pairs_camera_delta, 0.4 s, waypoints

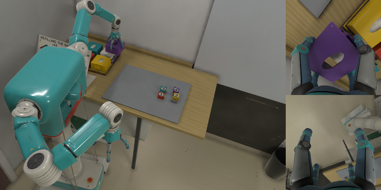R -138 218 1025, -9 71 70, 6 -70 71, 126, tips 0 -73 124, 73 0 123, 0 73 123, -72 0 123. L -224 -403 1894, -10 72 69, -36 62 -70, 122, tips 0 68 124, 63 0 124, 0 -68 124, -64 0 124. Base. Camera 2023, 9 -71 -70

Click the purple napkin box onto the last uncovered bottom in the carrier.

R: position x=+3 y=+2 z=+1 rotation rx=+0.1 ry=-0.1 rz=+0.1 grip=-1 thumb thumb_x=+0 thumb_y=+0 thumb_z=+0 index index_x=+0 index_y=+0 index_z=+0 middle middle_x=+0 middle_y=-1 middle_z=+0 ring ring_x=+0 ring_y=+0 ring_z=+0 | L: position x=+4 y=+2 z=+0 rotation rx=+0.0 ry=-0.1 rz=+0.2 grip=-15 thumb thumb_x=+0 thumb_y=-15 thumb_z=+3 index index_x=-24 index_y=+0 index_z=+2 middle middle_x=+0 middle_y=+23 middle_z=+4 ring ring_x=+24 ring_y=+0 ring_z=+2 | base forward=-19 left=+1 turn_left=+3.5
